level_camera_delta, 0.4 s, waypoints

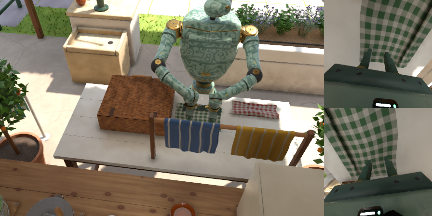R 170 1421 1251, 3 99 14, -14 14 -98, 36. L 306 1422 1228, 1 99 14, 14 -14 98, 35. Base. Camera 1474, 0 73 68, 100 0 0

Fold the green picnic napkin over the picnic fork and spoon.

R498507480484500502500 L497507479485500502500 B500500500
